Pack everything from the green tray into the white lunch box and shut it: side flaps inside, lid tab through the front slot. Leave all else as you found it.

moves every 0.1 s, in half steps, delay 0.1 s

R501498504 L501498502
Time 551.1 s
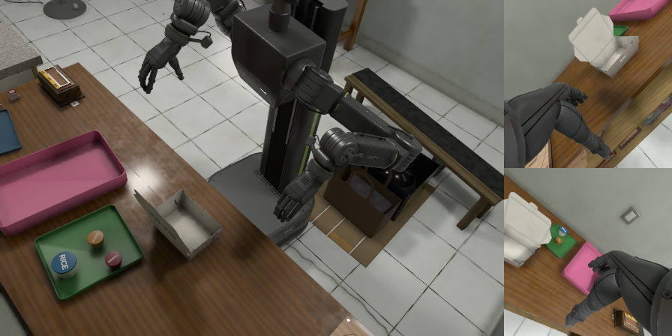C550 R462671464500600500420500440081t513490603i518589604m503590605r489590602l476588586e467622554 L549713402500600500580500560080t513510603i518411604m503410605r489410602l476412586e627702446

L499498503
L497500503501500502500
L491502504504500505500e494508496
L483504505506498509500e491514493
R499500503 L473506507509498512500e487520490
L462508507512498515500e481522484
L454510508516498517500e475526480
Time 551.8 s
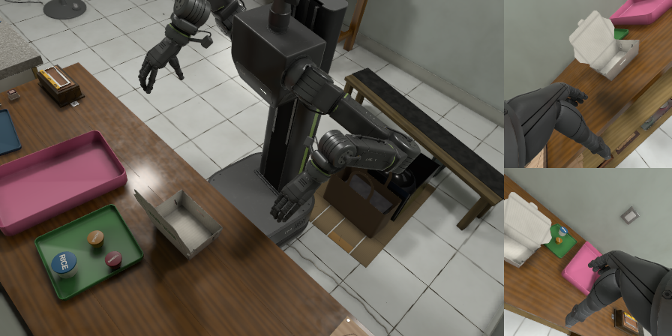C550 R462671464500600500420500440081t513490603i518589604m503590605r489590602l476588586e467622554 L546714403495600504580501561080t513510603i518411604m503410605r489410602l476412586e625705445

L444510511518498519500e471528477
L436508512519498520500e466532475
L427504516521498522500e460528471
L419500519524498523500e454526466
L412496522524500523500e449524464
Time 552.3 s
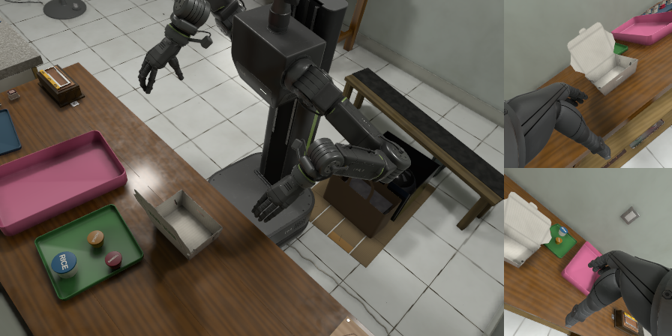C550 R462671464500600500420500440081t513490603i518589604m503590605r489590602l476588586e467622554 L532716405481596518578504562080t513510603i518411604m503410605r489410602l476412586e617710439

L407492526526500522500e446518461
L405488527525502520500e441512459
L405482531524502516500e438504458
L406478533523500515500e438496458
L408474534522500513500e439488460
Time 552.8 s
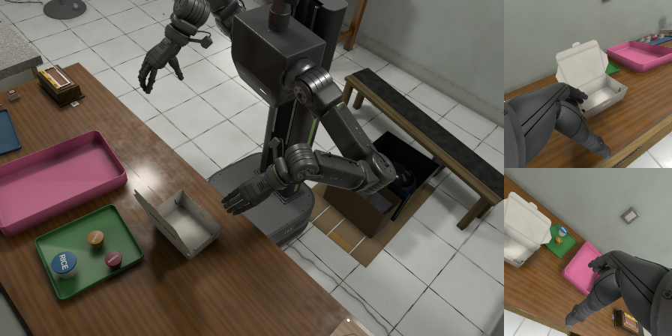C550 R462671464500600500420500440081t513490603i518589604m503590605r489590602l476588586e467622554 L511714411469588536578503562080t513510603i518411604m503410605r489410602l476412586e605712430

L414472532522498511500
L419470530520496507500e445474464
L427470527519494503500e450466466
L433470522516494502500e453458469
L442472517513492501500e462454474
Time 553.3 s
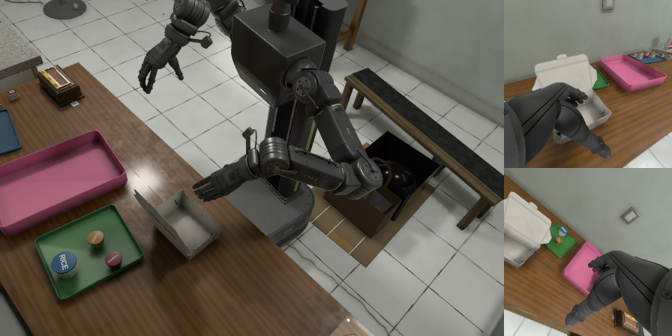C550 R462671464500600500420500440081t513490603i518589604m503590605r489590602l476588586e468622554 L494708417464580548577497564080t513510603i518411604m503410605r489410602l476412586e593705422

L451472511513488499500e468454478
L462474507513486499500e474450482
L468476502510484498500e481450486
L474478495508484499500e487454490
L481480490508482499500e491458493
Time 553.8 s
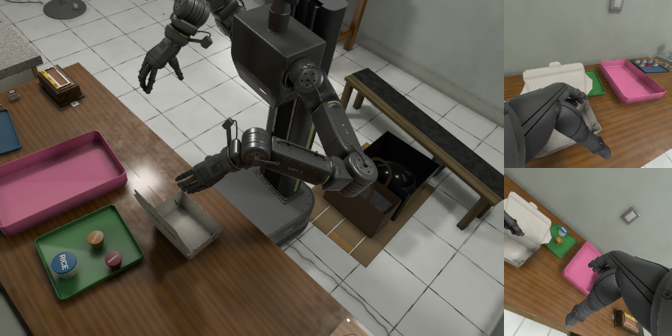C550 R462671464500600500420500440081t513490603i518589604m503590605r489590602l476588586e468622554 L484703419460576552571490570080t513510603i518411604m503410605r489410602l476412586e588695418

L487482488506484500500e496462495
L490484487506484498500e496462495
L494484485504484499500e501470497
L497486486504486499500e499474498
Re499498496 L497488488504488500500e500478500
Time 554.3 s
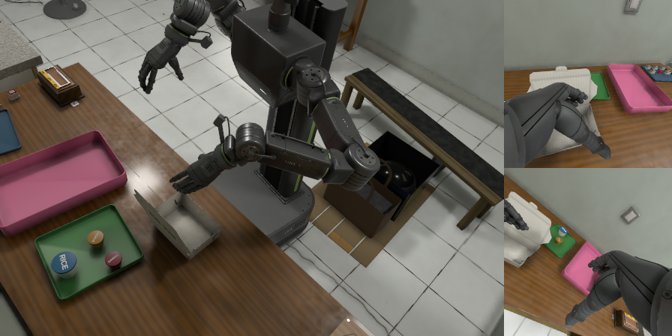C550 R462671464500600500420500440081t513490603i518589604m503590605r489590602l476588586e468622554 L481699415455574550562486577080t513510603i518411604m503410605r489410602l476412586e587688417

L499490492503492501500e498484501
L500494496502494499500e499488503
L500496500500496500500
hold
hold
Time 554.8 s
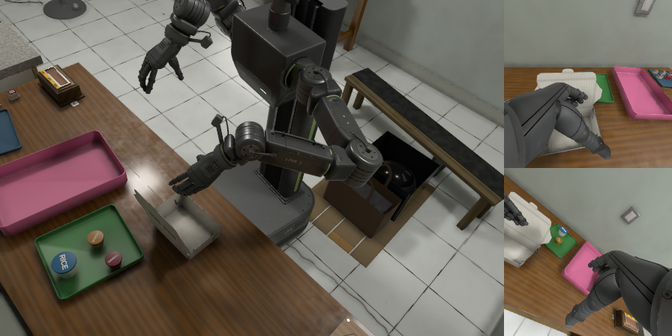C550 R462671464500600500420500440081t513490603i518589604m503590605r489590602l476588586e467622554 L481698413452573549558484580080t513510603i518411604m503410605r489410602l476412586e588685418

L501498502
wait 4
L500496506
hold
L500496506
hold
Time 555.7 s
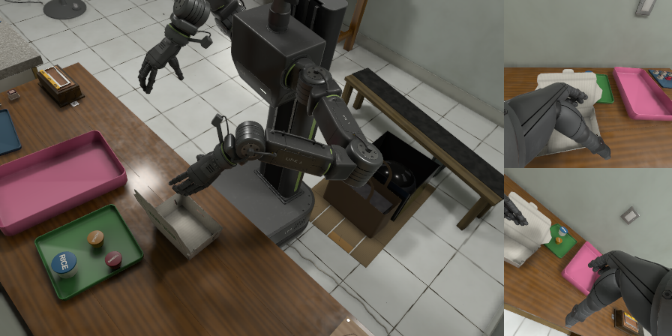C550 R462671464500600500420500440081t513490603i518589604m503590605r489590602l476588586e467622554 L481698414452573549558484580080t513510603i518411604m503410605r489410602l476412586e588685418

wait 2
R505500502498500494500
R512506497493502483500
R525514492488504464500
R539518484483508442500
R552516479478512418500
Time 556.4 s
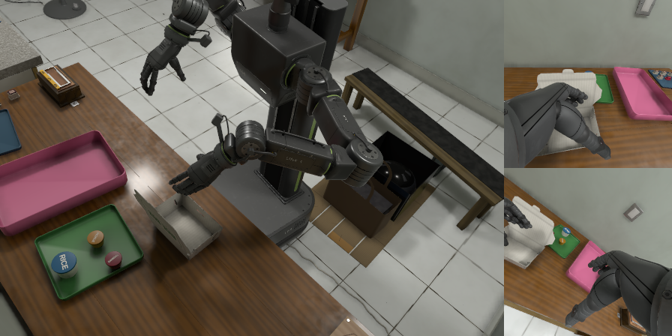C550 R465672463513599496420508441081t513490603i518589604m503590605r489590602l476588586e463624554 L481698414452573549558484580080t513510603i518411604m503410605r489410602l476412586e588685418

R559502475473520394500
R556482473471528372500
R537452474469538351500
R500422478472550332500
R443398486478560315500
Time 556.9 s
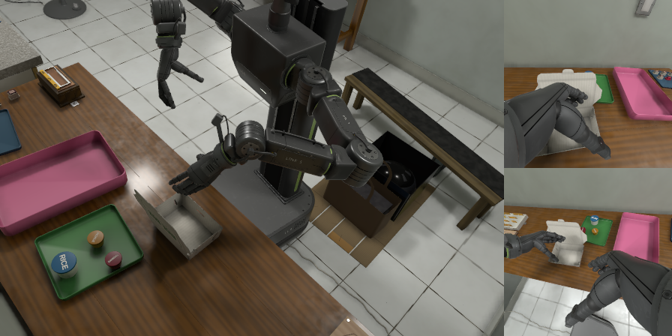C550 R478668456579553470440560448081t513490603i518589604m503590605r489590602l476588586e443642558 L481698414452573549558484580080t513510603i518411604m503410605r489410602l476412586e588685418

R373390499486566301500
R293402520489570289500
R218440549495572280500
R158496588497572275500
R121566635497572271500
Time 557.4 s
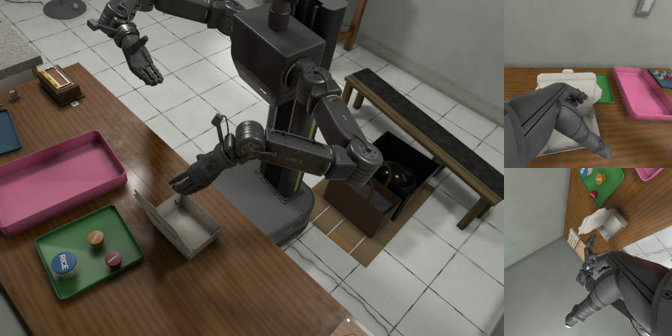C550 R441645457537437432536578448081t513490603i518589604m503590605r489590602l476588586e427675574 L481698414452573549558484580080t513510603i518411604m503410605r489410602l476412586e588685418

R101638687494576263500
R110704732489584255500
R159738752482592255500
R238736744476596273500
R320706720472598300500e513492544
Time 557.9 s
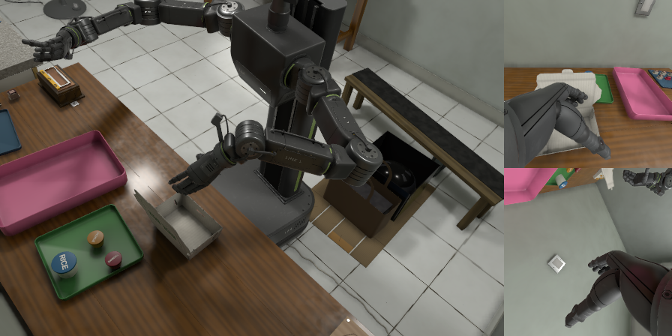C550 R357681499410497457543473414081t513490603i518589604m503590605r489590602l476588586e431694599 L480698414452573549558484580080t513510603i518411604m503410605r489410602l476412586e588685418

R391664692471598329500e504474520
R441624672471596352500e502464510
R477592653472594376500e499460503 Le498500501
R501566637475590394500e498462501
R517546618478582412500e499466498 Le497502499
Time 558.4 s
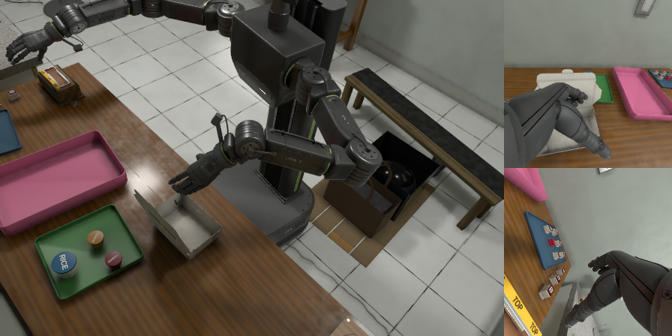C550 R338715539451587500437465431081t513490603i518589604m503590605r489590602l476588586e432688603 L480698414452573549558484580080t513510603i518411604m503410605r489410602l476412586e588685418

R524528598482572428500e500470496
R526516576487560445500e501476497 Le496498501
R524508555490546459500e498480494
R518502536494530474500
R510500520497516486500
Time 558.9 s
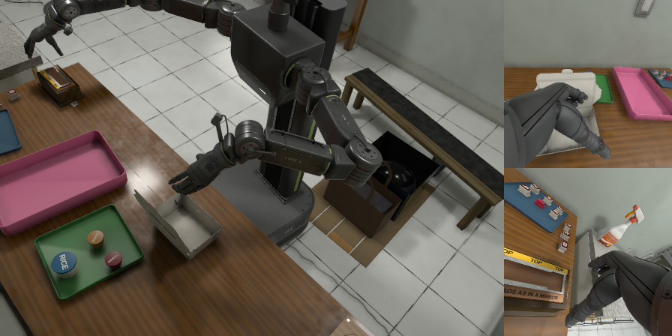C550 R344722557496600501404496472081t513490603i518589604m503590605r489590602l476588586e432683603 L480698414452573549558484580080t513510603i518411604m503410605r489410602l476412586e588685418

hold
hold
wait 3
R504496500
hold
hold
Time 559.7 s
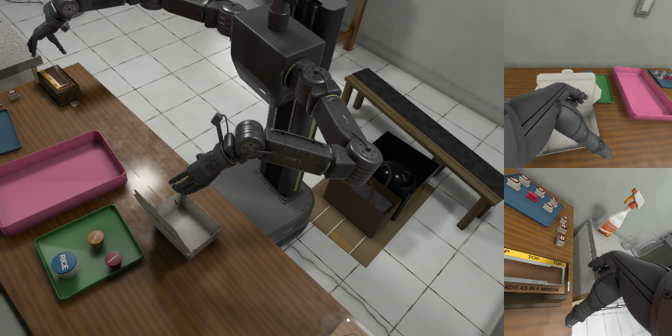C550 R345722558500600500403500476081t513490603i518589604m503590605r489590602l476588586e432682603 L480698414452573549558484580080t513510603i518411604m503410605r489410602l476412586e588685418

hold
R503498501
B501500504
B502500512
B504501523
B505502533
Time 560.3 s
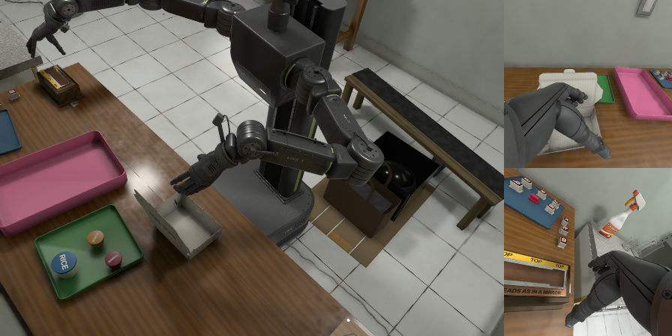C550 R344721553500600500404500474081t513490603i518589604m503590605r489590602l476588586e429683599 L483698412451573548556484581080t513510603i518411604m503410605r489410602l476412586e592685418

B507502542
B509502550
B510503558
B511503565
B512503571
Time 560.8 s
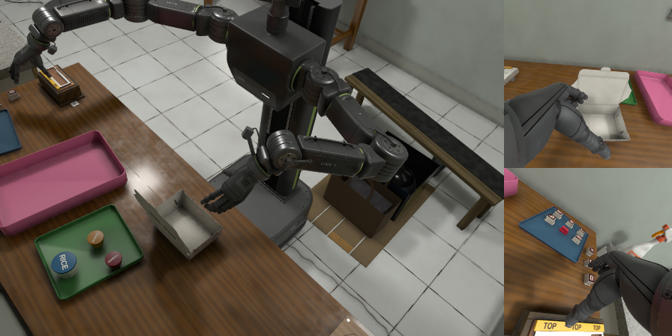C550 R343722511500600500410500456081t513490603i518589604m503590605r489590602l476588586e418683570 L506698398443573538540484590080t513510603i518411604m503410605r489410602l476412586e613685425

B513503575
B513504578
B513504580
B513504580
B513504579
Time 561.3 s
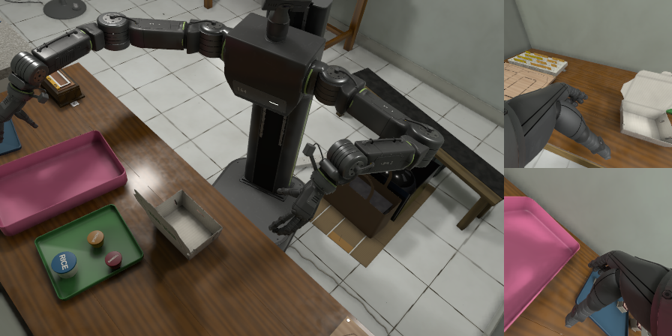C550 R358722447500600500426500432081t513490603i518589604m503590605r489590602l476588586e412682524 L546698386434573520512484598080t513510603i518411604m503410605r489410602l476412586e641685443

B513504576
B512504573
B512503568
B511503561
B509502553
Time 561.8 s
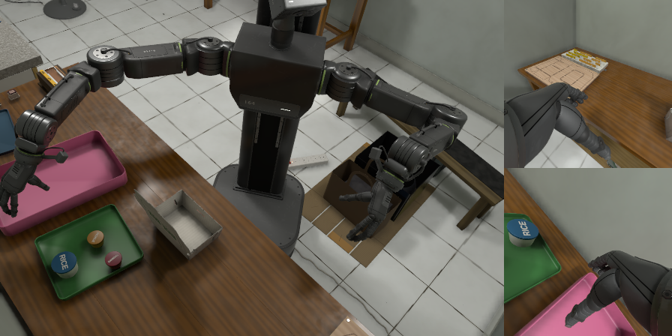C550 R388721393500600500448500415081t513490603i518589604m503590605r489590602l476588586e419682483 L586698385431573501485484598080t513510603i518411604m503410605r489410602l476412586e661685465

B507502546
B506502537
B505501527
B503500517
hold
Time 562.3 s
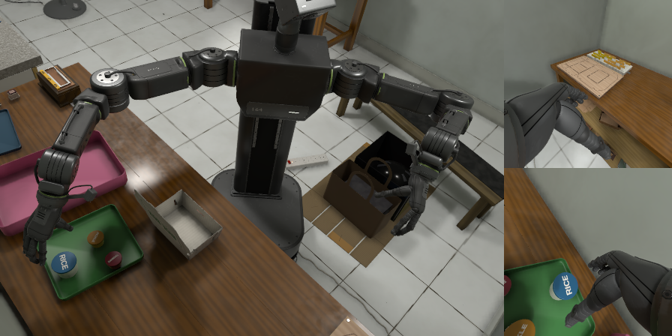C550 R409721368500600500460500408081t513490603i518589604m503590605r489590602l476588586e426682464 L606698389432573491471484594080t513510603i518411604m503410605r489410602l476412586e668685477

hold
R500498504
hold
hold
E498500
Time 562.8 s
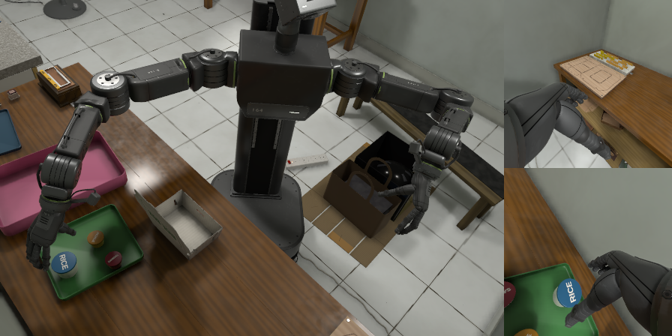C550 R410721368500600500461500408081t513490603i518589604m503590605r489590602l476588586e426682464 L606698389432573491471484594080t513510603i518411604m503410605r489410602l476412586e668685477

E483500
E454500
E420500
E391500
E374500
